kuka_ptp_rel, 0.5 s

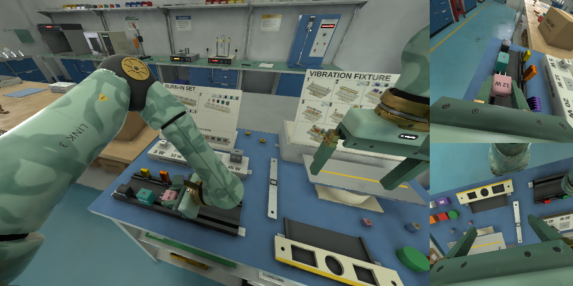R joints 137 43 -103 115 -97 110 -147, 413 -175 238, 0 0 -100, 0 100 0, 110. L joints 120 4 -137 117 143 -119 54, 366 226 44, 0 84 -55, 100 4 6, 35. Torso joints 272. Base. Camera 176 24 456, 74 22 -63, 28 -96 0

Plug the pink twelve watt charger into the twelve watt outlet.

R: PTP_REL {A1 0.05, A2 -0.04, A3 0.01, A4 -0.07, A5 0.02, A6 0.06, A7 -0.06}
L: PTP_REL {A1 6.37, A2 11.04, A3 2.76, A4 3.01, A5 -4.27, A6 6.06, A7 3.08}
L: GRIP(24.9)
